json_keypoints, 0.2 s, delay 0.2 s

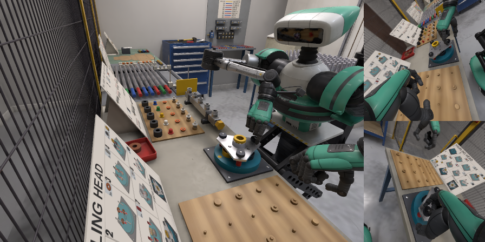R 327 112 80, 1 0 -100, 77 64 1, 29, tips 14 18 124, 15 80 126, 7 43 74, -10 40 66, -21 39 60. L 417 391 144, -1 0 -100, -49 87 1, 24, tips 17 -20 107, 17 -74 108, 7 -43 74, -10 -40 66, -21 -39 59. Base. Camera 807 591 480, -29 -83 -48, -95 32 1
{"right": {"points": [326.8, 111.4, 199.8, 308.6, 95.9, 79.7, 346.2, 127.4, 79.9], "thumb": [14.4, 17.5, 123.9], "index": [14.7, 80.0, 125.9], "middle": [6.6, 43.1, 73.7], "ring": [-9.8, 40.4, 66.3], "little": [-21.5, 39.4, 59.6]}, "left": {"points": [417.6, 391.2, 263.5, 405.7, 410.4, 143.7, 427.3, 372.4, 143.4], "thumb": [16.6, -19.8, 106.6], "index": [16.5, -73.7, 107.8], "middle": [6.5, -43.4, 73.9], "ring": [-9.8, -40.5, 65.9], "little": [-20.9, -39.2, 59.3]}, "base": [0.0, 0.0, 0.000]}

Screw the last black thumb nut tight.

{"right": {"points": [334.3, 102.9, 199.6, 317.1, 88.1, 79.5, 352.9, 118.0, 79.7], "thumb": [14.5, 17.6, 123.9], "index": [15.7, 75.0, 124.9], "middle": [6.6, 43.1, 73.8], "little": [-20.9, 39.4, 59.0]}, "left": {"points": [417.5, 390.8, 263.5, 405.8, 409.9, 143.6, 427.3, 372.2, 143.3], "thumb": [16.4, -20.2, 106.6], "index": [16.5, -73.7, 107.7], "middle": [6.6, -43.5, 73.6], "ring": [-9.9, -40.4, 65.1], "little": [-20.6, -39.3, 59.3]}, "base": [0.1, 0.1, 0.000]}
